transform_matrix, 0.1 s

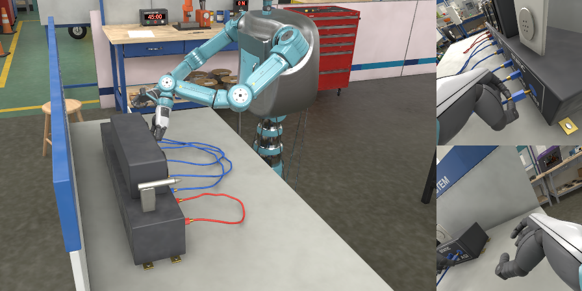R 610 -9 75, 23 92 -31, 97 -24 0, 25, tips 16 19 106, 16 74 107, 7 44 74. L 638 251 42, 39 -8 -92, 1 -100 9, 0, tips 17 -34 107, 19 -53 109, 6 -45 64. Base. Camera 910 1631 710, -33 -84 -44, -93 36 2
right matrix: 0.077 0.970 0.229 0.610 0.300 -0.242 0.923 -0.009 0.951 -0.003 -0.310 0.075; gripper: 0.025; thumb: 0.016 0.019 0.106; index: 0.016 0.074 0.107; middle: 0.007 0.044 0.074
left matrix: 0.920 0.006 0.392 0.638 0.040 -0.996 -0.078 0.251 0.390 0.087 -0.917 0.042; gripper: 0.000; thumb: 0.017 -0.034 0.107; index: 0.019 -0.053 0.109; middle: 0.006 -0.045 0.064
base: 0.000 0.000 0.000

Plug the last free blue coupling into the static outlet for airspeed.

right matrix: 0.077 0.970 0.229 0.610 0.300 -0.241 0.923 -0.009 0.951 -0.003 -0.310 0.075; index: 0.016 0.075 0.107
left matrix: 0.920 0.006 0.393 0.644 0.040 -0.996 -0.079 0.251 0.391 0.088 -0.916 0.043; thumb: 0.018 -0.038 0.105; index: 0.020 -0.048 0.106
